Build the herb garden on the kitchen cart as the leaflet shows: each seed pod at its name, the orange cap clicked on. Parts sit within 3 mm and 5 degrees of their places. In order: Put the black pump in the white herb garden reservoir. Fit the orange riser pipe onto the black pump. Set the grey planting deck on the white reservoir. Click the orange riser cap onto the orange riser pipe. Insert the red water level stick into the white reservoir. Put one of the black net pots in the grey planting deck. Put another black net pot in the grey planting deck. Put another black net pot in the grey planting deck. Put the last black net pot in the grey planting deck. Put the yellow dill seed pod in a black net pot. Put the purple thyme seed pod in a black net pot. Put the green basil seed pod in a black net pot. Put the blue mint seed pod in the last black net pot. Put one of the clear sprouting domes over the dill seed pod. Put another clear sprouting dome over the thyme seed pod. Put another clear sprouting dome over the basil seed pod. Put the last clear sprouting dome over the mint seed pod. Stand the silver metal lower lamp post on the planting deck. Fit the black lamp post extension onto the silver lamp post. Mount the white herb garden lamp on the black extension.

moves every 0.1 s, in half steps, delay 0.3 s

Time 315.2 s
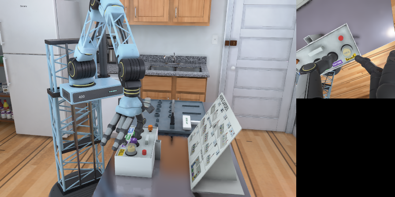C518 R485614487497600497440496420056t500459676i530624657m500539678r470624658e450479577

R509500610
R507502612
R507502612502502501500
R507504612
R509506610
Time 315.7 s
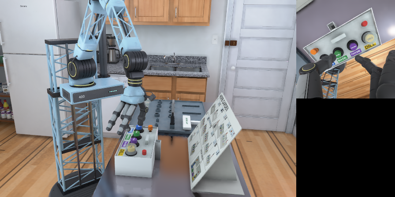C518 R487612514497600496439496421058t500459676i530623658m500539678r470624657e446468594

R507508612
R507510612502502501500
R509510610
R507510612
R506512611500502500500
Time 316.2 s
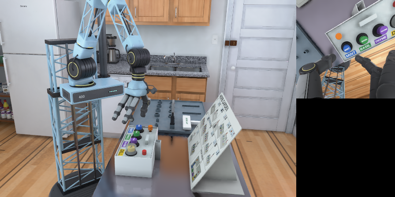C518 R489613543497600496439495421058t500459676i530623658m500539678r470624657e442461610

R505512612
R507514612503502500500
R507514612
R506514611
R505514612
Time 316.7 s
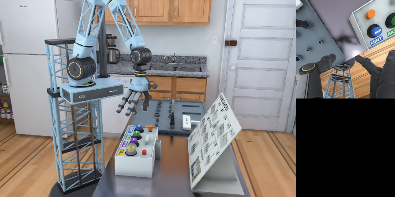C518 R491616572497600496437495423058t500459676i530623658m500539678r470624657e437457622

R507516612503502500500
R506518611
R506518611502502501500
R506520611
R506522611
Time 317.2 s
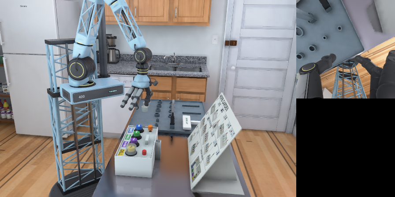C518 R493620601497600496436495423058t500459676i530623658m500539678r470624657e435456631

R506524611503502500500
R507524609
R507528606
R506534604501502498500
R506536584
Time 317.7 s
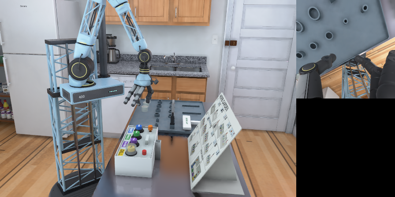C518 R495626629496600496435495424058t500459676i530623658m500539678r470624657e439457640

R503536557
R503524527503500500500
R501510508
hold
hold
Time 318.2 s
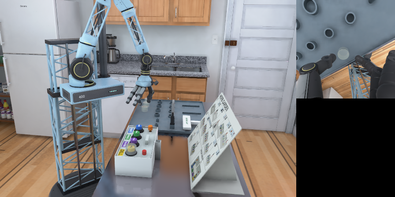C518 R496634653497600496434495425058t500459676i530623658m500539678r470624657e448461651

R501508498t500501500m500499500
R500518497
R498524499502498501500t500504500i500500499m500494500r500498502
R500524500t500501500i500501499m500499500r500500499
R500520500500500500500t500502500m500497500r500500499
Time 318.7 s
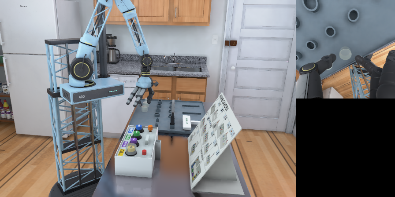C518 R497636654497600497434496425058t500459676i530623658m500539678r470624657e451461651

R500514500t500506499i500501499m500492499r500497502
R500508500t500503500i500503497m500497500r500502499
Rt500505500i500503497m500496500
R498502499t500504501m500497501
Rm500496501
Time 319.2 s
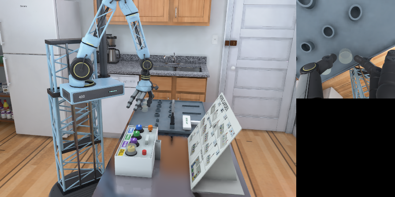C518 R497641654496600497434495425050t500461676i530622660m500535678r470623658e457464652

Rt500501500m500496500
Rt500502499
Rt500507498i500501499m500490497r500497503
Rt500511497i500497502m500484495r500492506
Rt500512497i500493505m500483494r500491508
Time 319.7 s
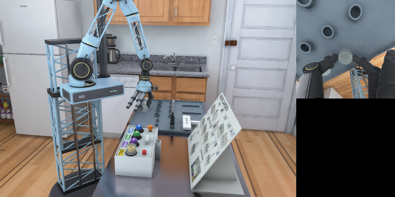C518 R497642654497600497434496425041t500466676i530621661m500530678r470625657e457465652

R500494500t500512497i500493505m500483495r500492506
R498488499i500496503m500483495r500492506
R497478490i500499500r500492506
R498470476i500501499r500492505
R498462449i500501499r500492505
R493460421
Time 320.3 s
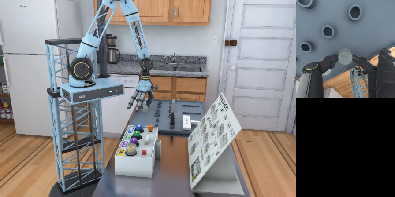C518 R497641653497600497434496425038t500467675i530608670m500529678r470614665e456464652

R493460401r500493504
R492464395
R493468394
R493472394
R495474392r500498501
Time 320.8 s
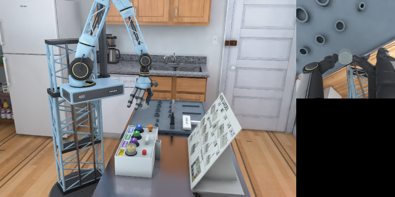C518 R495632638497600497434496425038t500467675i530603673m500529678r470604672e446459643

R492474392
R493476391
R493476391
R495478392
R495478392
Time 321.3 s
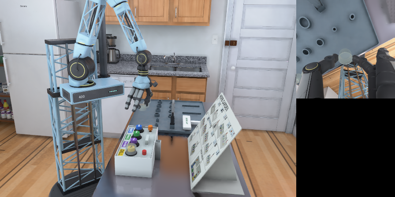C518 R493624611497600498434496425038t500467675i530603673m500529678r470599675e438456633

R493480391
R494482389
R494482389
R494484389
R493484391
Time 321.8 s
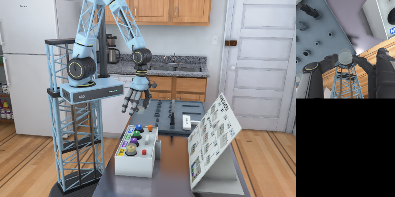C518 R491618583497600498434496425038t500467675i530603673m500529678r470599675e436457624

R494484389
R494486389497502500500
R494488389
R494488389
R494490389e511522444
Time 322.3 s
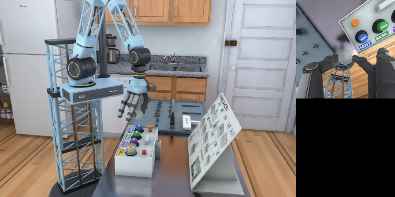C518 R490614554497600498434496425038t500467675i530603673m500529678r470599675e440460614

R494492389
R494496389
R495500392
R494506396
R495516419
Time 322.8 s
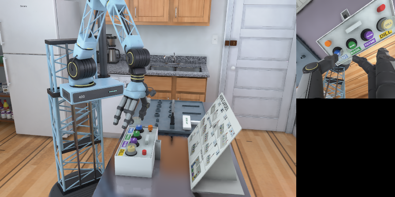C518 R488611525496600498434496425038t500467675i530603673m500529678r470599675e444465600

R496522448
R498516476
hold
hold
hold
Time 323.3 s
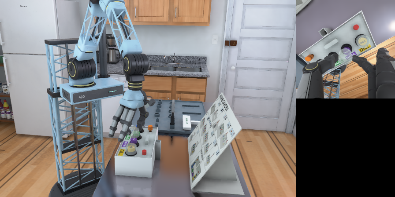C518 R487614502496600498434496425038t500467675i530603673m500529678r470599675e448474586

R502504501
R502512501
R500530500
R500544500t500509498i500504498m500487497r500499500
R500538500t500503499i500501499m500496499
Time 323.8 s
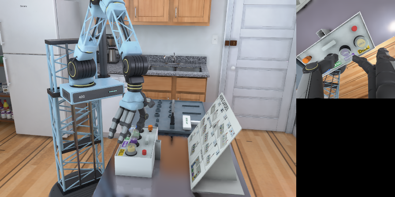C518 R486615501496600497434496425038t500467675i530603673m500529678r470599675e449474585

R500518500t500499500i500501500m500501500r500501500
Ri500499501r500501500
Rt500499500
Rt500499500m500500499
Rt500496500i500502499m500503500r500503498
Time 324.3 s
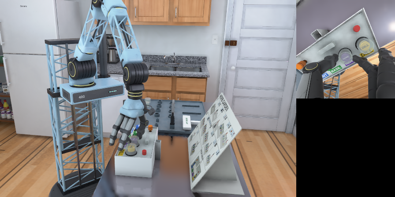C518 R487623501496600497434496425040t500467675i530604673m500530678r470598675e451477582

Rt500493500i500508494m500507500r500510494
Rt500494500i500514490r500515491
Rt500497500i500510493m500504500r500516490
Ri500509493r500513490
R500482500i500511491r500508493
